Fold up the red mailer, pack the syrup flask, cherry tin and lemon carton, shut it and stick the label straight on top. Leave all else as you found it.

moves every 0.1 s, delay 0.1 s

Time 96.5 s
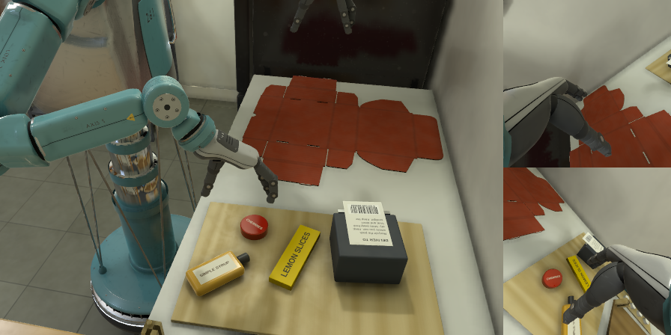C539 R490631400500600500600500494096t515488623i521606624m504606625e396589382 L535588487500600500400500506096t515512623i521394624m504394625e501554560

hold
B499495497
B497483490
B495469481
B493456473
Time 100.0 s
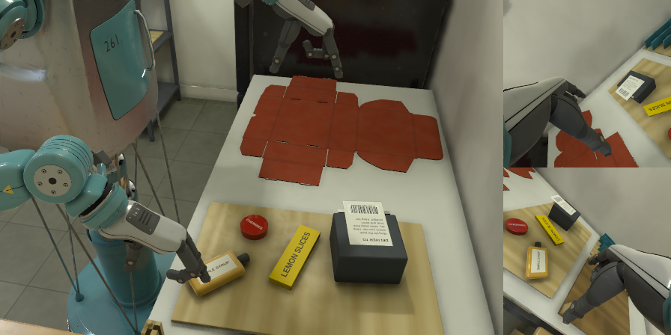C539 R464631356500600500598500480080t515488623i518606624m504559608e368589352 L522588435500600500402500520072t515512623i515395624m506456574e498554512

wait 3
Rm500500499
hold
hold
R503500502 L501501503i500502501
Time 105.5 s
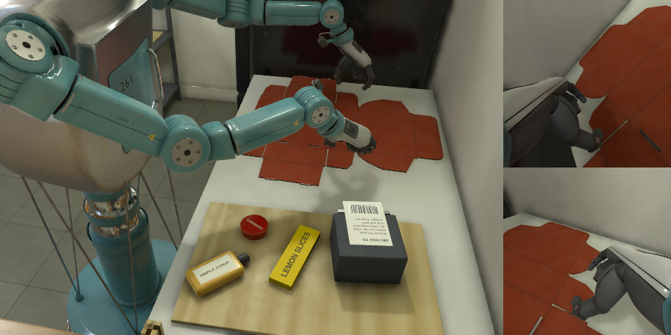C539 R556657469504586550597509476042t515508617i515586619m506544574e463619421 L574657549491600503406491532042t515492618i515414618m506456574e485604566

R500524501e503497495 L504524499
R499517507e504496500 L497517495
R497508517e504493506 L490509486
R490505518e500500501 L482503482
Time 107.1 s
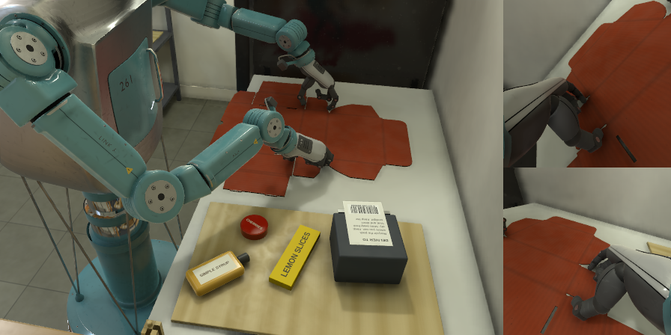C539 R531666467505586551598507479042t515508617i516586618m506544574e452631398 L546666535493600502405493529041t515492618i515415618m506456574e466610581

R497491501499498502500t500504494i499494493 L497490499500502501500t500503504i501496508
R494479502498494501500t501505498i500495500 L495479497500505501500t497508507i501493509
R487478507496485498500t501512499i501489499m500500498 L489480490499515500500t500513506i501486505
R479489510493475497500t502519496i503482495m500500497 L482491483498525500500t500510503i500490500
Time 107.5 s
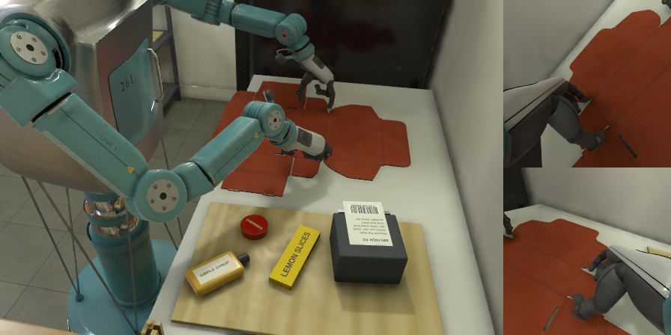C539 R529661468501587549599507485035t515512614i515581616m506544574e453629397 L544661534493600503407493535051t514498623i516408626m506456574e466608582

R475497513492470496500t500501497i500501498m500500501 L479498481498530499500t504506501
R474500514492469496500t500502498i500499499m500499500e509488487 L479500480498531499500t501504500
R473500514492469496500t500495494i499505495m500500502 L478500480498531499500t500502500
R473500514492469496500t500493497i500505496m500500501 L478500479498531499500
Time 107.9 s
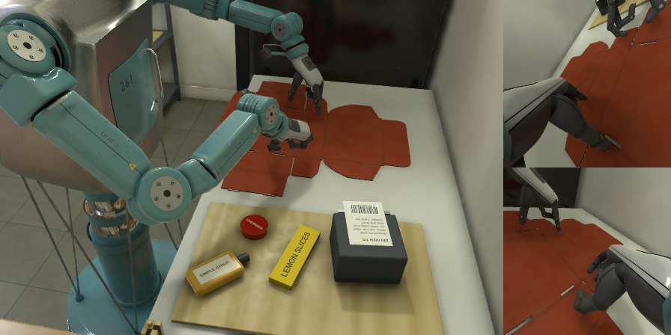C539 R518660473488593535596501528023t516521612i516574614m506544573e456625391 L535660525496600503430495572063t516507625i515403626m506456574e464605585

R473500515492469496500t499492499i499507498 L479500479498531499500
R473500515492469495500i499506501 L479500480498531499500
R472500514492469495500 L479500480498531499500
R472501514492469496500 L479500480498531499500
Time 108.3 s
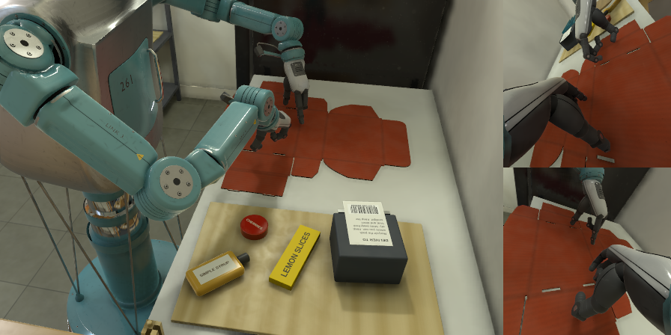C539 R506660478483597517573501568033t515514609i515580610m506544574e460620391 L526659516499600501470498595063t516507625i515403626m506456574e466606584

R472501514492470496500 L479503481498530499500
R472500515492470496500 L482507483498526499500
R471501514491469496500 L489512490499516500500
R471501514491469496500 L496516496
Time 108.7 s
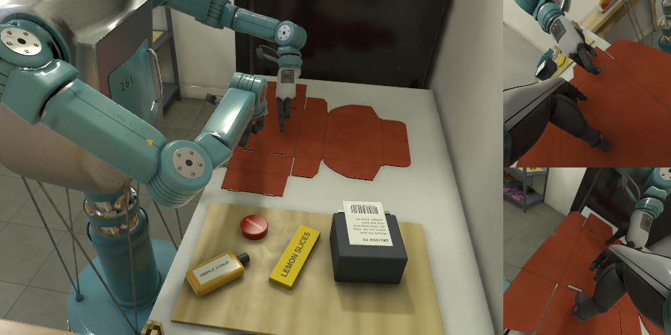C539 R494660484487599497536508593034t515513610i515580610m506544574e465616395 L518661508500600498510502600063t516507625i515403626m506456574e469610579

R472501514492469495500 L500518500500501500500
R471501514492470495500 L500517500
R471501514492470496500 L500514502
R472503514492470496500 Lt499494502i499500500m500500499
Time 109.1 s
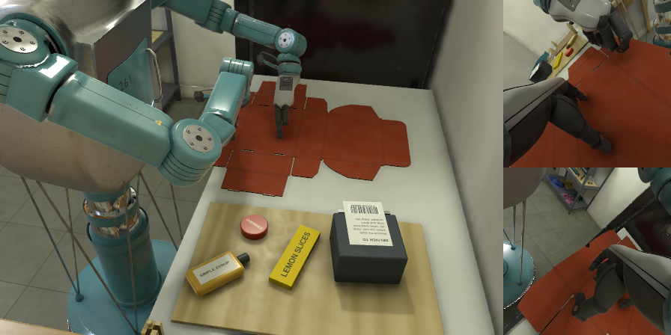C539 R481661489499598481493519598034t515513610i515580610m506544574e469612404 L518665508501600498512501599065t516509624i516403626m506456574e470612577

R476511512493475497500e504494525 Lt499489502i500504501m500500497
R481519509495483498500e499500519 Lt499488502i500507501
R491522504497491499500e493511511 Lt499488503i500508502m500500497
R499521501e489518505 Lm500500497
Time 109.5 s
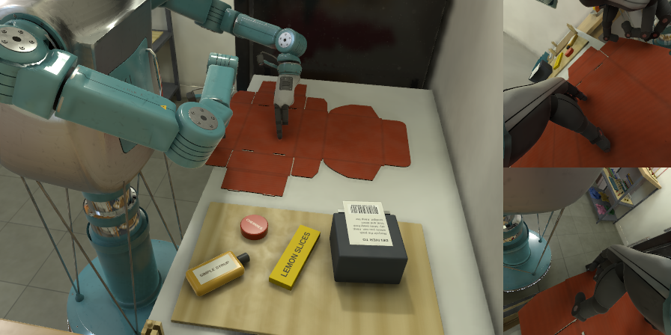C539 R473665493511596474464528589034t515513610i515580610m506544574e470610415 L518665508501600498512502599063t516507624i516402626m506456572e470612577

R501516499e491514501 Lm500500497
Ri499504503 Lt499490502i500507501m500500497
Lt499489502i500508501m500500497
Lt499488502m500500497
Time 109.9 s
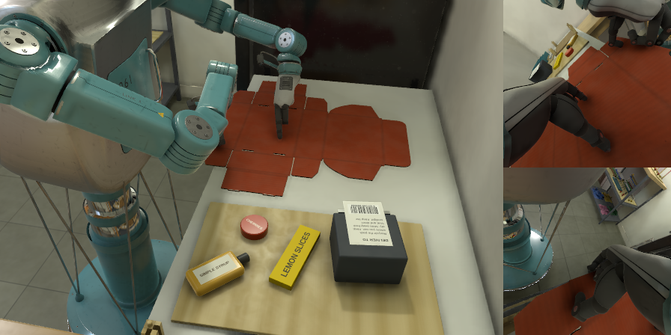C539 R472670494512596474462529588034t515513609i515580610m506544574e467615416 L518665508501600498512502599063t516508624i516403626m506456568e470612577

R503502499 L499514502t499490502i500506501m500500497
R506501499 L497514502t499493502i500503501m500500497
R508499499500501500500 L495514502t499494501i500502500m500500499
R507493499 L495514502500501501500t500496501i500501500m500500501
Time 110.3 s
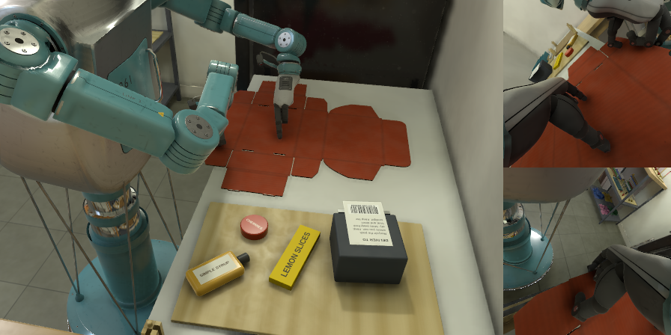C539 R473670493512596473462529588034t515513609i515580611m506544574e467614416 L517665508501600498512502599063t515508624i515403626m506456564e469612577

R505486499m500500501 Lm500500503
R506481499502501501500 Li502500500m500500503
R509480499503501502500 Lt501496501i502499500m500500503
R512479498504503502500i500498499 Lt501497501m500500503
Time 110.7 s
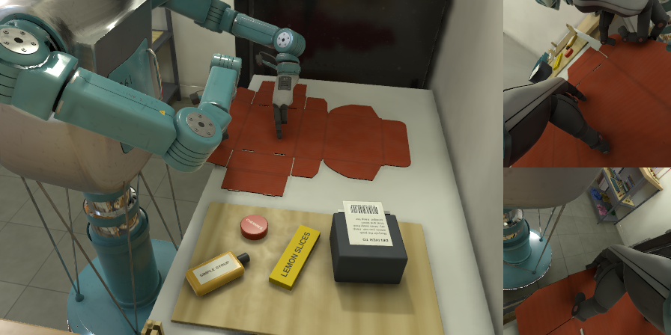C539 R475664493511596475463527589035t515513610i515582611m506544575e469613415 L517665508501600498513502599064t514509624i513402625m506456567e469612577

R515478497503506501500i500497499m500500499e509486490 Li502498500m500500503
R520479495502509501500i499496499e512480490
R523482494501510501500i499496499e510481492 Lm500500502
R526487494500512500500e508483492 Lt502498501
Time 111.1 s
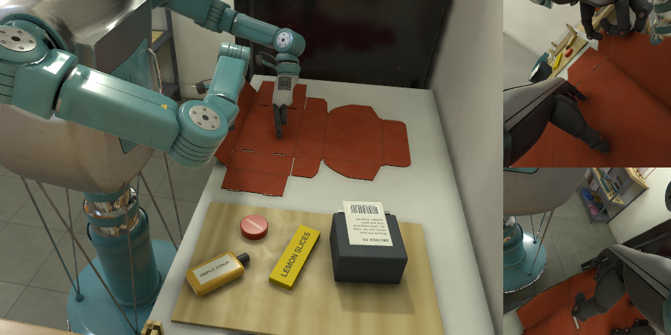C539 R480656491507597477470524592035t515513610i516582611m506544574e472607412 L517665508501600498513501599065t513508624i513402625m506456570e469612577

R527493493500514500500i499496499e507484492 Lm500500502
R526499493500513500500e505490493
R525503493500512500500e502496495
R522506494500510500500
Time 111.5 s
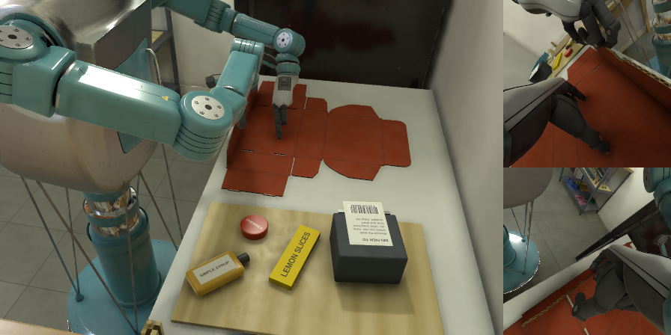C539 R488653489504597477484524596034t515513610i515580610m506544574e475601409 L517665508502600498513501599065t513509624i513401625m506456572e469612577

R520508495500508500500m500500501 Li502499500
R516508496
R511506497 L498513502500500502500
R501498499499499499500
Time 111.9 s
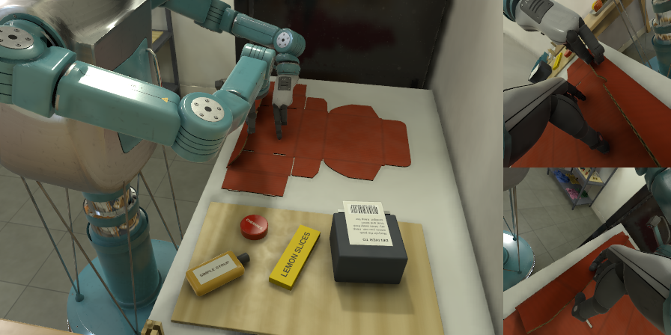C539 R496655487501597477494523597033t515513610i515579610m506544575e475601409 L517665508501600499513501599065t513509624i513401625m506456572e469612577

R492490502499495499500
R484487504500493500500i499499501
R480489506500492500500i499500501
R475491506
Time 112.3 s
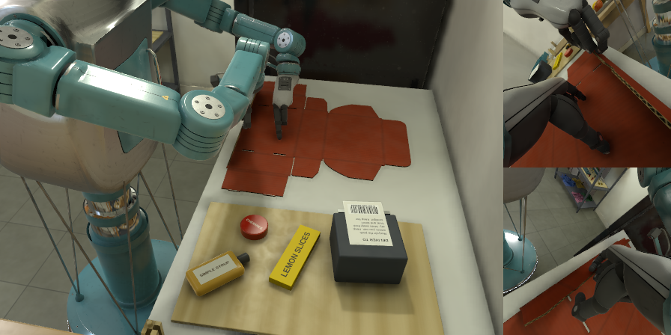C539 R491651488504597477487524596033t515513610i515579610m506544575e475600408 L517665508501600499513501599065t514509624i514401625m506456572e469612577

R472491505t500498504i499504505
R473489495502501501500t500496507i499507509
R476489483505502502500t500497506i499507508
R481494469508503502500i500503503
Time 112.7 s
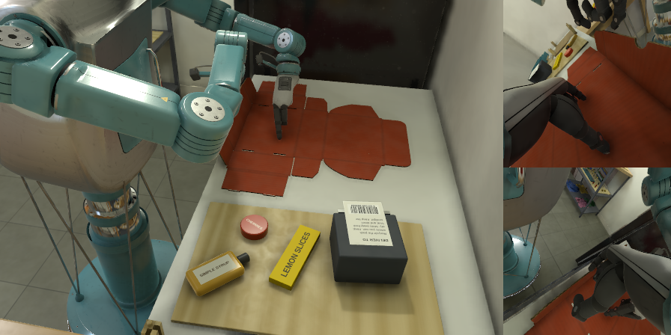C539 R481647489505597478484523596037t515511613i514583616m506544575e475600406 L517665508501600499513501599066t514509624i514401625m506456572e469612577

R485500460510504502500t500499501i501500499
R486503457510504502500t500499501e478510440
R487503458509504502500
R489503465508504502500
